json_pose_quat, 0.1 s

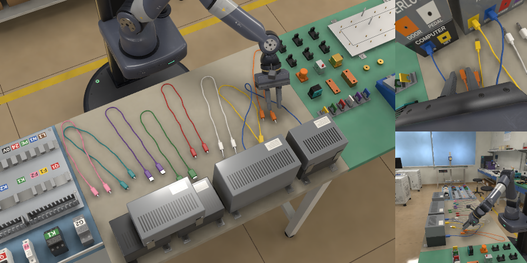R 615 276 62, 63 -16 -76, -24 -97 0, 25. Base. Camera 1267 -398 1503, -42 24 -88, 46 89 2
{"arm": {"position": [0.615, 0.276, 0.062], "rotation": [0.043, 0.932, -0.114, 0.342], "gripper": 0.025}, "base": [0.000, 0.000, 0.000]}

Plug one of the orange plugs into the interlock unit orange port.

{"arm": {"position": [0.613, 0.280, 0.060], "rotation": [0.045, 0.931, -0.118, 0.343]}}
